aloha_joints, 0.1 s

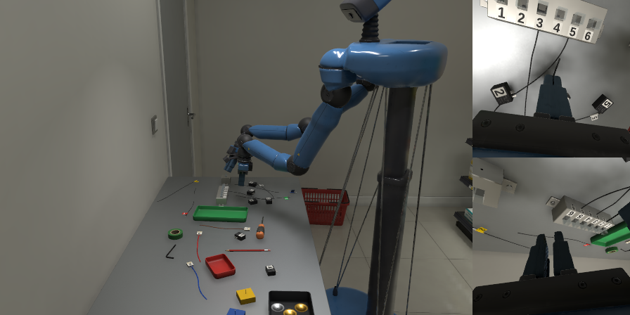R joints -13 42 46 31 -69 -62, 700 37 112, 21 55 -81, -93 36 0, 13. L joints -14 21 82 0 -94 -134, 585 93 75, 15 -4 -99, 52 -84 11, 0. Torso joints 770. Base. Camera -445 1724 853, 52 -80 -32, -84 -54 -2
[-0.239, 0.374, 1.426, 0.001, -1.642, -2.341, 0.00, -0.225, 0.733, 0.807, 0.548, -1.206, -1.086, 0.13, 0.770, 0.000, 0.000, 0.000]

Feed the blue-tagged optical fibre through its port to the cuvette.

[-0.232, 0.430, 1.256, -0.004, -1.598, -2.349, 0.00, -0.225, 0.733, 0.807, 0.548, -1.207, -1.086, 0.13, 0.770, 0.000, 0.000, 0.000]
